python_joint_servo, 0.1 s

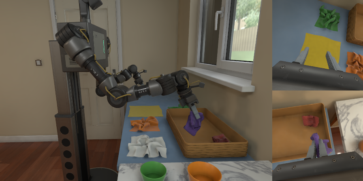R joints 35 5 4 77 -38 -85 22, 692 -276 988, 45 -2 -89, 17 -98 11, 10. L joints -8 -7 16 136 10 -96 -20, 403 343 986, 52 8 -85, 14 -99 0, 58. Torso joints 895. Base. Camera 490 -1076 1299, -12 97 -22, 99 11 -2
right.servo_j([0.616, 0.082, 0.065, 1.351, -0.663, -1.491, 0.386])
right.gripper.move(0.010)
left.servo_j([-0.133, -0.115, 0.284, 2.381, 0.182, -1.677, -0.353])
left.gripper.move(0.058)
torso.move(0.895)
base.move(0.000, 0.000, 0.000)

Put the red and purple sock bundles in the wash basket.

right.servo_j([0.666, 0.139, -0.024, 1.176, -0.596, -1.360, 0.379])
right.gripper.move(0.005)
base.move(0.000, 0.000, 0.001)
